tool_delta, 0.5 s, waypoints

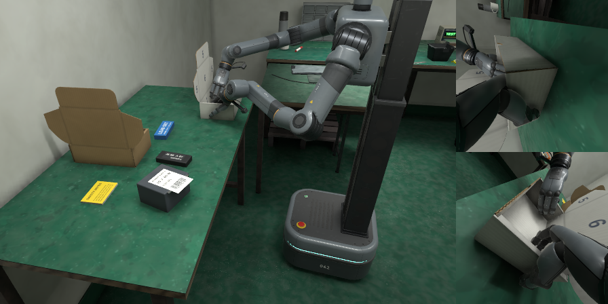R -56 639 1539, -22 97 11, -27 4 -96, 59, tips 16 7 123, 27 82 124, 6 83 125, -15 78 121. L -83 634 1327, -72 69 4, -17 -12 -98, 10, tips 16 -35 123, 25 -64 124, 6 -61 123, -14 -61 121. Base. Camera 662, -1 54 84, 100 2 0

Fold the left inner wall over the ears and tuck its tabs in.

R502500510501500500498t501501500i500500500m500500500r500500500 L510498514501496500490t505466483i499513495m500506497r500502499 B500500500
